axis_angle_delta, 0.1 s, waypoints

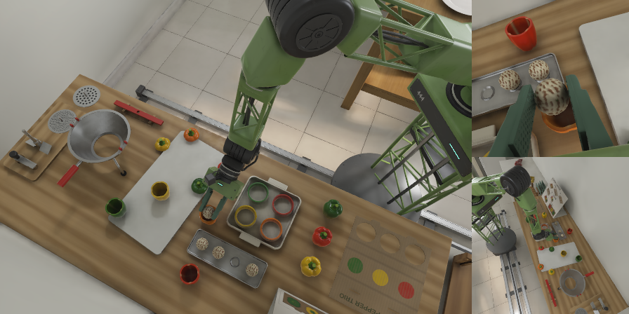R 923 116 90, 59 57 -57, 70 -72 0, 36. Base. Camera 908 403 1055, -11 -43 -90, -97 24 1

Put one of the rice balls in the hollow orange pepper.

position: 0.1 -0.7 -1.4; rotation: 0.01 -0.97 0.25 0.2; gripper: 3.4
base: 0.0 0.0 0.0
